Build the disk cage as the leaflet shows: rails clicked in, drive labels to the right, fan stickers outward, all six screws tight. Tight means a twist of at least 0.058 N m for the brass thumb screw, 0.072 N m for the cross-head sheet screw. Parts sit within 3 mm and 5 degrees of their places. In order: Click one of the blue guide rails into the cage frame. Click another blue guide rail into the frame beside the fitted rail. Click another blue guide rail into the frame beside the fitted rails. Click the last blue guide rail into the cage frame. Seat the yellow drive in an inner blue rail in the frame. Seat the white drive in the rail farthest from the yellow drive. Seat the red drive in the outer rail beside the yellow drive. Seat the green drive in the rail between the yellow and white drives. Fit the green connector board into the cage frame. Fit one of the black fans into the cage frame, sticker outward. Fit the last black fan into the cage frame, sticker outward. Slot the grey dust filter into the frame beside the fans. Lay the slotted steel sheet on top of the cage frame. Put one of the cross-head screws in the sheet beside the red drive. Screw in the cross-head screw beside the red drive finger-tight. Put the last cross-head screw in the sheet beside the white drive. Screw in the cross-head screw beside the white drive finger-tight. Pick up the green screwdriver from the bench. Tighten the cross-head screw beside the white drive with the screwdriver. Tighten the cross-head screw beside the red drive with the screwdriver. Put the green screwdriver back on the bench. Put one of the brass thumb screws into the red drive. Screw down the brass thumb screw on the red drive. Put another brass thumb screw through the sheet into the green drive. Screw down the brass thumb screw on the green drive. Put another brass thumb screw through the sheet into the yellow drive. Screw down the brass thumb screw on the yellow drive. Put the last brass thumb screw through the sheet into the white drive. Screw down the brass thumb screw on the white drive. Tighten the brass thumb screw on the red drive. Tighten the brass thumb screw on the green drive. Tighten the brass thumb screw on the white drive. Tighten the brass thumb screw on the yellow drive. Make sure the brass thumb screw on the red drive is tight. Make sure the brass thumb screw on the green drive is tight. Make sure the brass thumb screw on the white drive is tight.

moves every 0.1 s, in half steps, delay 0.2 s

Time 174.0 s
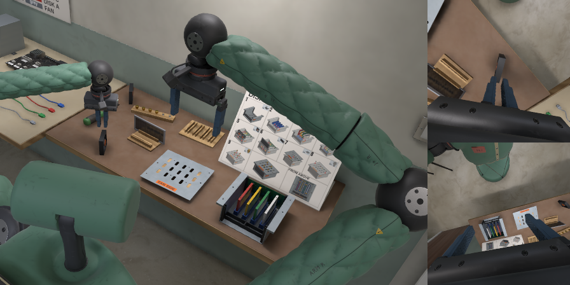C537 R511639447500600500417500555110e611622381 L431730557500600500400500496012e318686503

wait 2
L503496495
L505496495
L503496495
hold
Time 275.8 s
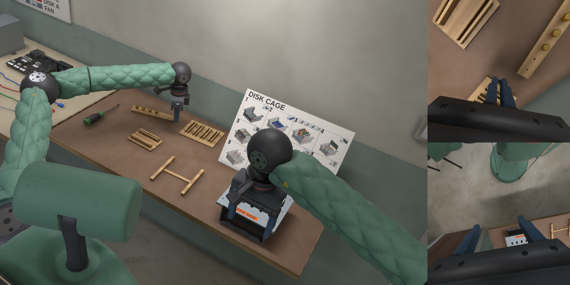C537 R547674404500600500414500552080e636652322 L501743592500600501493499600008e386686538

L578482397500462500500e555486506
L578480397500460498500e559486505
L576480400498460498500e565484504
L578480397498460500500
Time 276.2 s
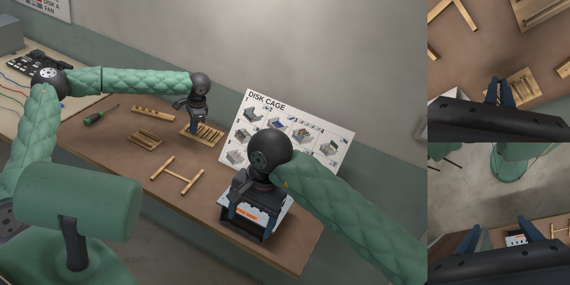C537 R547674404500600500414500552080e636652323 L519740569500600501463499593008e396681539

L574480400500462500500
L576482400500462500500e577484499
L576480398500460498500e584478495
L574480400500460498500e584480493
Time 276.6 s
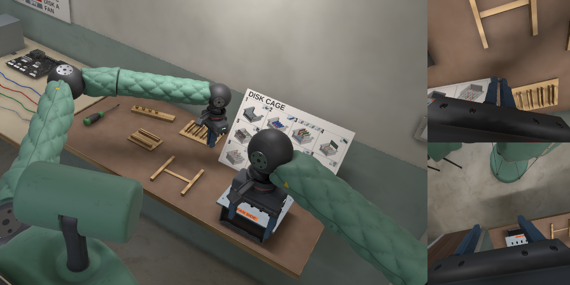C537 R547674404500600500414500552080e636652323 L537736547499600501437499577008e411676539

L576480398498460498500e594482490
L576482398498462500500e595482486
L574482400500462500500e594480482
L576480400500460498500e596480477
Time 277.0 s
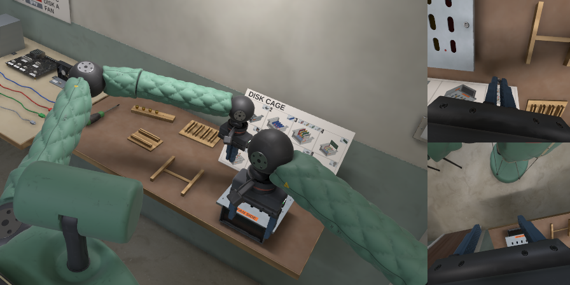C537 R547674404500600500414500552080e636652323 L554732524499600500416499555008e429670537

L574480400500460498500e595482474
L574480398500462500500e602480466
L576480398500462500500e602480462
L576480400500460498500e603480456
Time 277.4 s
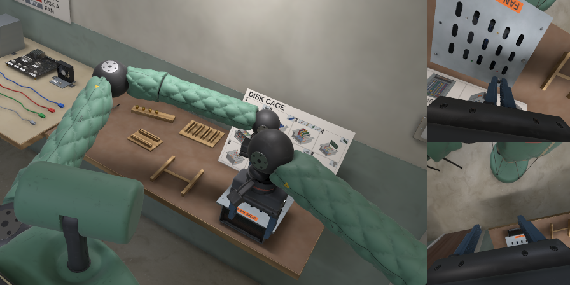C537 R547674404500600500414500552080e636652323 L571729502499600500404499528008e449663530

L571484404500462498500e594486455
L564502412500466498500e591498458
L548524432500474498500e576510466
L527534464500486498500
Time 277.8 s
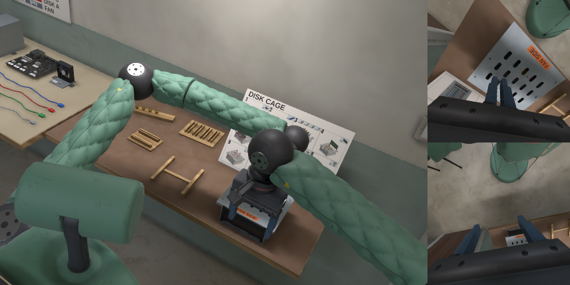C537 R547674404500600500414500552080e636652323 L588727481499600500400499499008e469658521

L506534489
L496518501
hold
L498498498500500500500
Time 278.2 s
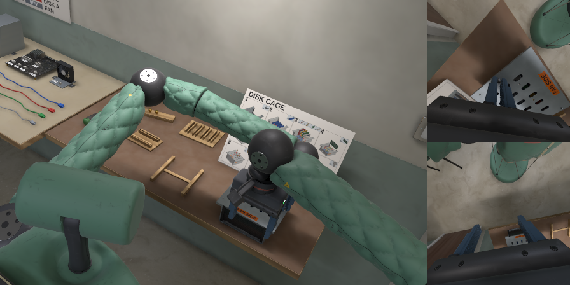C537 R547674404500600500414500552080e636651324 L591734476500600500400500492008e474661519

hold
hold
L496496501
hold
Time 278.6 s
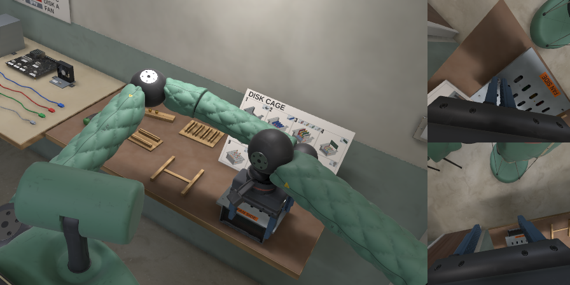C537 R547674404500600500414500552080e636652323 L592734476499600500400499492008e474661519

hold
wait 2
L496496501
hold
hold
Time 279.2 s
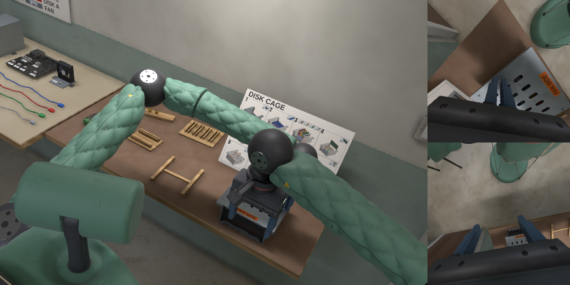C537 R547674404500600500414500552080e636652323 L591734476499600500400499492008e474661519

hold
L496500503
L497502507
hold
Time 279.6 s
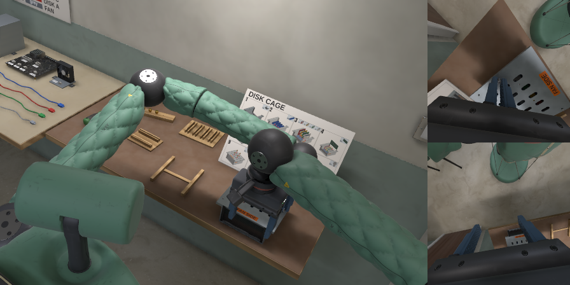C537 R547674404500600500414500552080e636651323 L591734476499600500400499492008e473661519

hold
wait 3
L498498498
L499498496
hold
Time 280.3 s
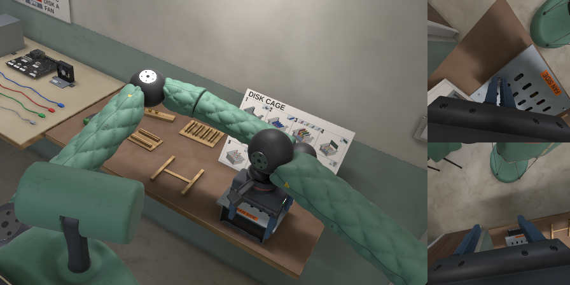C537 R547674404500600500414500552080e636652323 L591735477499600500400499492008e473662519

hold
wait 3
L496498501
L496500501
L496500501
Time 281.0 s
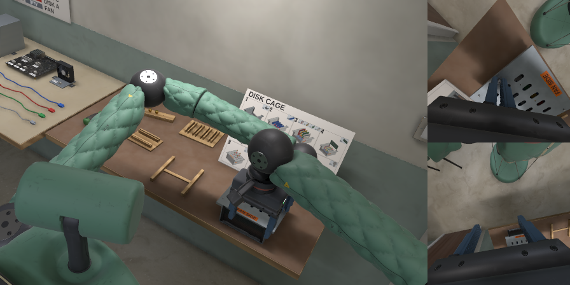C537 R547674404500600500414500552080e636651323 L591735477499600500400499492008e473662519

L496500501
L496500501
hold
L498498498
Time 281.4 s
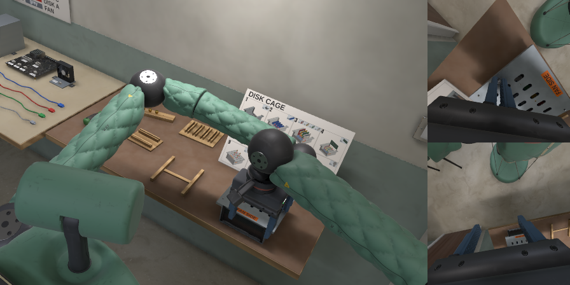C537 R547674404500600500414500552080e636652323 L591735477500600500400500492008e473662520

hold
L500498498
hold
L498500500
L496502501
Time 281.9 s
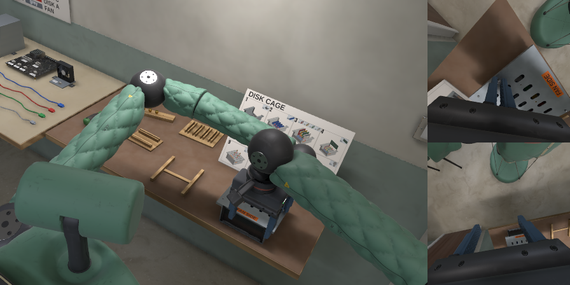C537 R547674404500600500414500552080e636652323 L591736477499600500400499492008e474662519

L496502501
hold
hold
L496500501500546500500e510522502
L498500498500594500500
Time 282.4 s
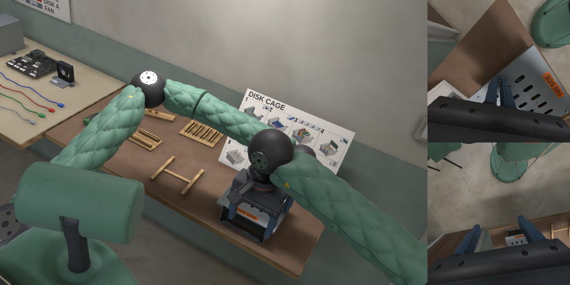C537 R547674404500600500414500552080e636651323 L591736477500600500400500493008e474663520

L498500498500610500500e509542509
L498500498500612500500
L498500498500612500500e509538507
L496500499500606500500
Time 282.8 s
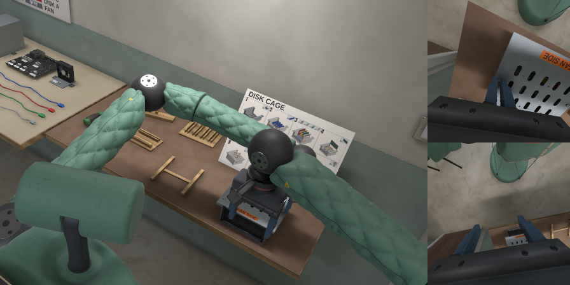C537 R547674404500600500414500552080e636652323 L592736477500600500418500557008e474669522

L496500499500606500500e511534504
L496500499500606500500
L496500499500608500500e510532502
L496500499500608500500
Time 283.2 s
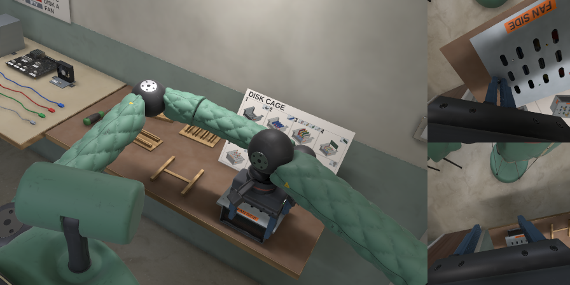C537 R547674404500600500414500552080e636651323 L592736476500600500474500597008e474673523

L496500499500608500500e509532503
L494500499502608500500
L494500499502606500500e508526501
L494500499500608502500
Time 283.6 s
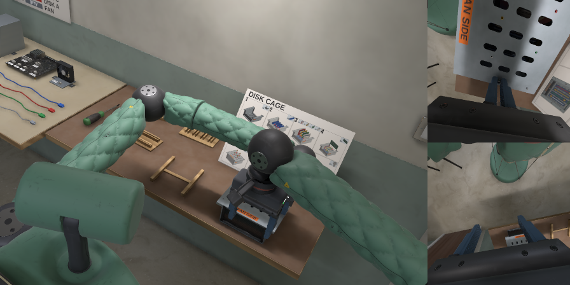C537 R547674404500600500414500552080e636651323 L592736476501600500561500579008e474680524

L494500499500606502500e508526501
L494500499500606500500
L494500499500606500500e506526501
L494500501500608500500
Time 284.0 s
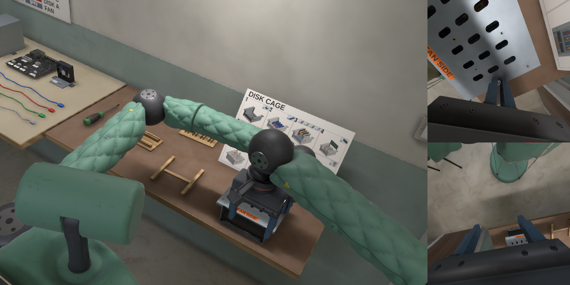C537 R547674404500600500414500552080e636651323 L591736476500600500600500509008e474684525

L494500501500606500500e510522499
L494500501500606500500
L494500501500608500500e510524499
L494500501500606500500
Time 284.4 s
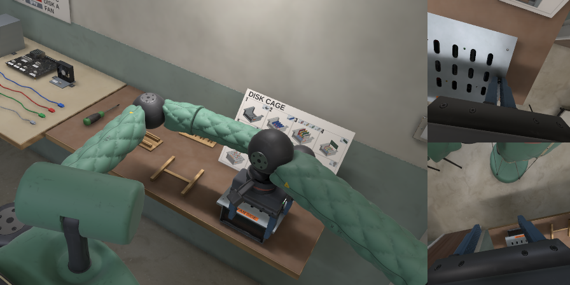C537 R547674404500600500414500552080e636651323 L591736476500600499575499433008e475687526

L494500501500596500500e506518499
L496500501500556500500
hold
hold
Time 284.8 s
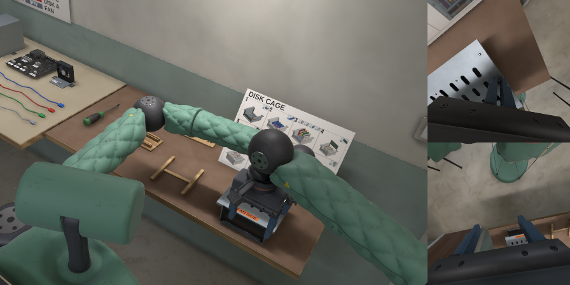C537 R547674404500600500414500552080e636651323 L591737476500600499511499401008e475689526

L496500501500500500510
L496500501500500500507
hold
hold
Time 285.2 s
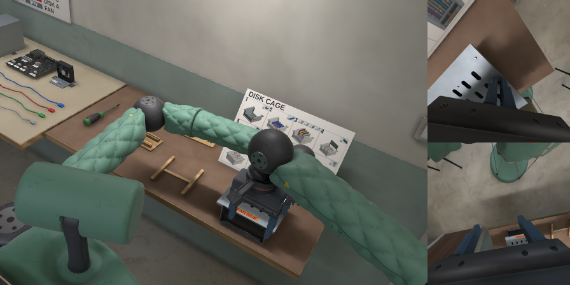C537 R547674404500600500414500552080e636651323 L591737476500600499508499400014e475690526

hold
L496498499502470500500
L495498497500426500500e509494495
L497498496500400500500
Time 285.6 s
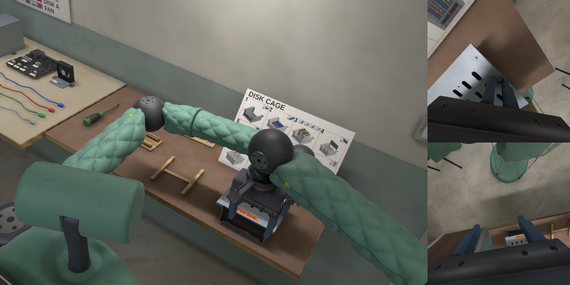C537 R547674404500600500414500552080e636652323 L591737477500600499511499401015e475689526

L498498498500392500500
L498498498500390500500e507492495
L498498498500392500500
L497498496500394500500e507492495
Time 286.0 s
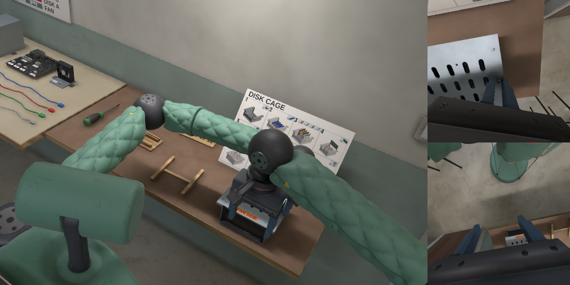C537 R547674404500600500414500552080e636652323 L591737476500600500576500435015e474686525

L498498498500392498500
L500498498500392500500e505490495
L500498498498394500500
L500496498500392500500e509488493
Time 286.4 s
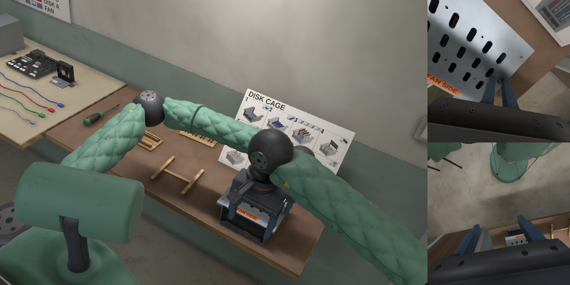C537 R547674404500600500414500552080e636652323 L591737476500600500599500511015e474682525

L498496500500392500500
L498496500500392498500e503488495
L498498500500394498500
L498496500500392500500e507486493
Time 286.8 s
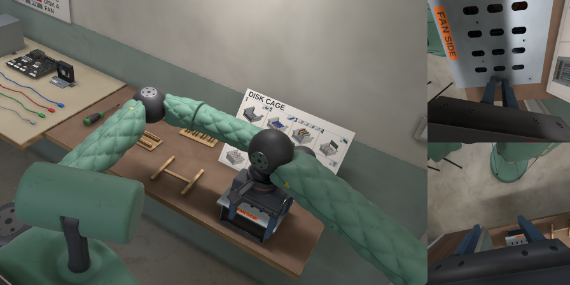C537 R547674404500600500414500552080e636652323 L591737476500600500559500580015e474678524

L498496500500392500500
L498496500500394500500e509482491
L496498501500392500500
L496498501500392500500e507482491
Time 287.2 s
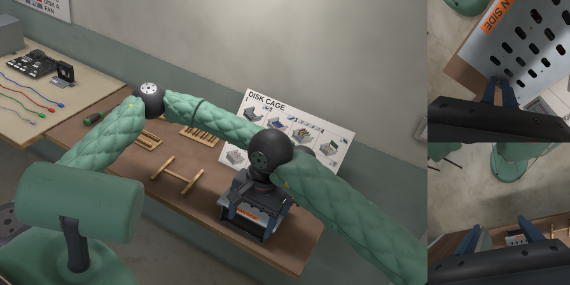C537 R547674404500600500414500552080e636652323 L591737476500600500481500598015e474673523

L496496501500394500500
L498496500500392500500e507482491
L498496500500394498500
L496496501500394498500e506476489
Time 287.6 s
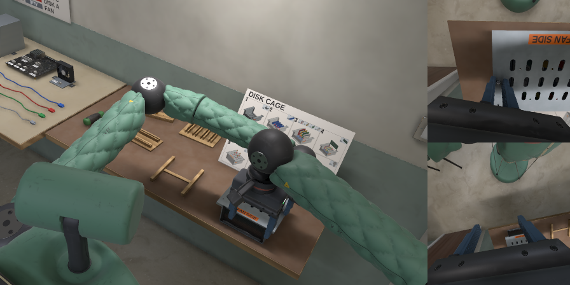C537 R547674404500600500414500552080e636652323 L591737477499600500415499552015e474667521

L494496501500392500500
L496496499500392500500e508476487
L496498499500412500500
L496496501500456500500
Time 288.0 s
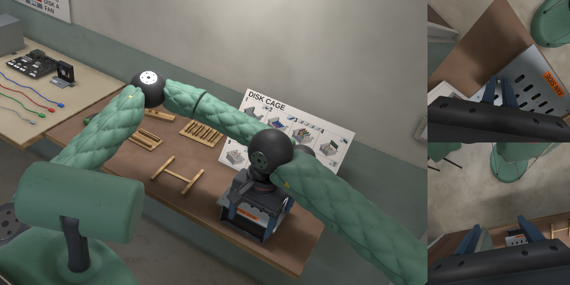C537 R547674404500600500414500552080e636651323 L591737477499600500404499474015e474660519

hold
hold
hold
L498496498500500500485
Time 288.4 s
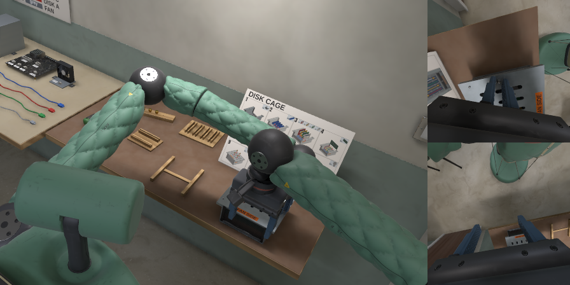C537 R547674404500600500414500552080e636651323 L591737477499600500416499446015e473659518

hold
hold
hold
hold
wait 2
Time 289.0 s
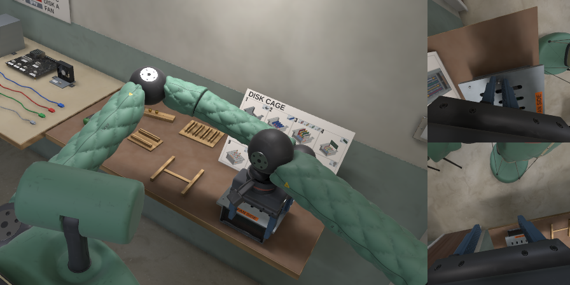C537 R547674404500600500414500552080e636651323 L591737477499600500416499446008e474659518

hold
L498498500500522500500
L498498500500564500500e509528505
L498498500500596498500
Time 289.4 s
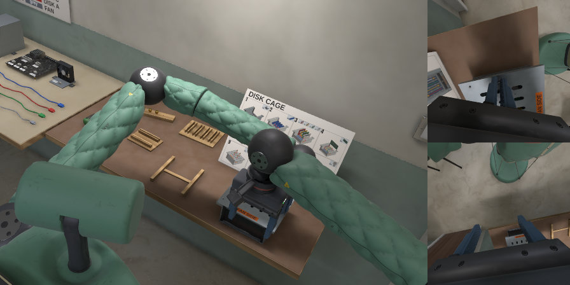C537 R547674404500600500414500552080e636651323 L591737477499600500414499448008e474659519

L498498498500606498500e510542511
L498498498500606500500
L498498498500608500500e513538506
L498498498500608500500
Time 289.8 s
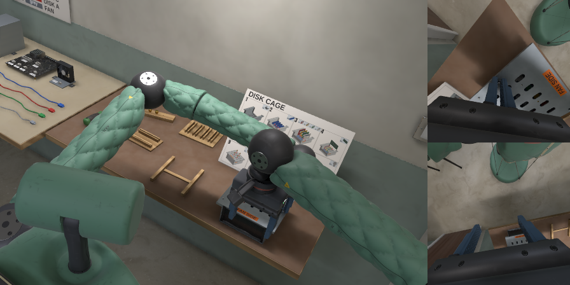C537 R547674404500600500414500552080e636651323 L591737477500600500402500518008e474666521

L496498499500608500500e511538506
L496498499500610500500
L495498497500610500500e514534502
L495498497500608502500
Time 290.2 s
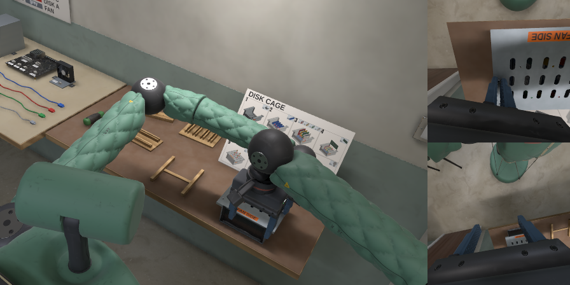C537 R547674404500600500414500552080e636651323 L592737477500600500447500585008e474673523

L496498499500608502500e510534502
L494498499500608500500
L494498499500608500500e510526500
L494498499500608500500
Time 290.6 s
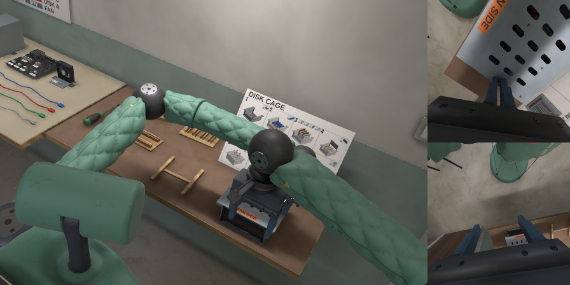C537 R547674404500600500414500552080e636651323 L592737476500600500528500596008e474678524

L494498499502608500500e510526500
L494498501502608500500
L494498501500610500500e508526501
L494498501500608502500
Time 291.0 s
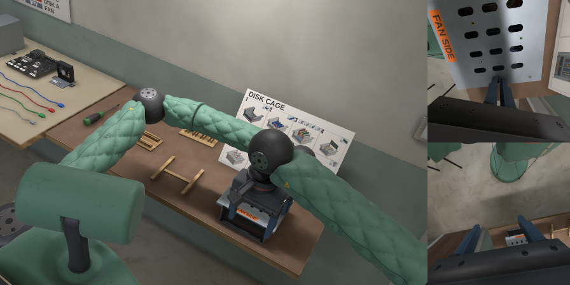C537 R547674404500600500414500552080e636651323 L592737476501600500589499545008e474683525

L494498501502608500500e508520499
L494498501502608500500
L494498503500608500500e508520499
L494498503500608500500
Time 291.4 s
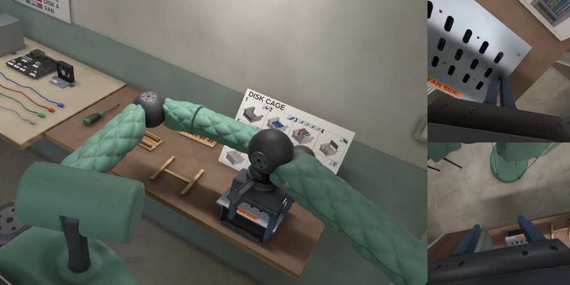C537 R547674404500600500414500552080e636652323 L591737476501600500593499463008e474686526

L496498503502608500500
L496498503502608500500e508520499
L496498503500596500500
L496498501500554500500
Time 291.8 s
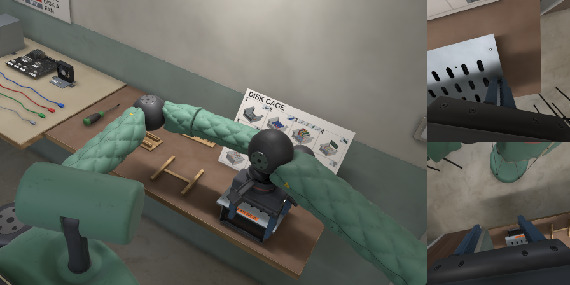C537 R547674404500600500414500552080e636651323 L591737476500600500536500407008e475690526

L496498501500516500500
hold
hold
L496498501500500500510
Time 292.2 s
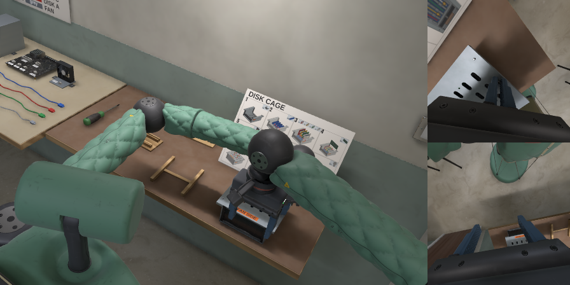C537 R547674404500600500414500552080e636651323 L591737476500600499502499400008e475691526

L496498501500500500507
hold
hold
L498498498502486500500
L497498496500444500500e507494495
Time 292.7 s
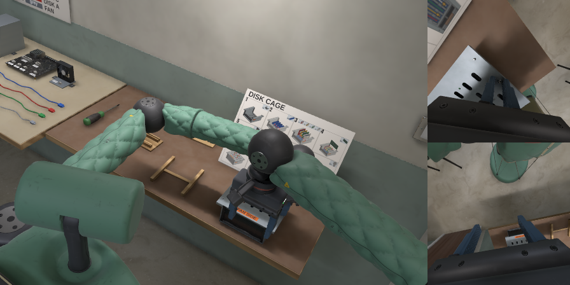C537 R547674404500600500414500552080e636651323 L591737477500600499502499400015e475691526

L497498496500406500500
L498498498500394500500e507492495
L498498498500392500500
L498498498500392500500e507490495
